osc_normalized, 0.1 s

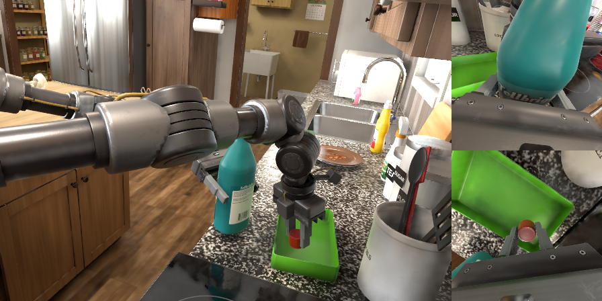R 751 -174 56, 21 2 -98, 13 -99 0, 35. L 655 -59 122, 26 -90 -34, -96 -28 0, 87. Camera 308 -666 500, 41 83 -37, 91 -41 8

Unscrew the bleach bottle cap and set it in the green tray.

[0.000, 0.000, -0.048, 0.000, 0.000, 0.000, 1.00, 0.104, 0.080, 0.003, 0.000, 0.000, 0.000, -0.40]
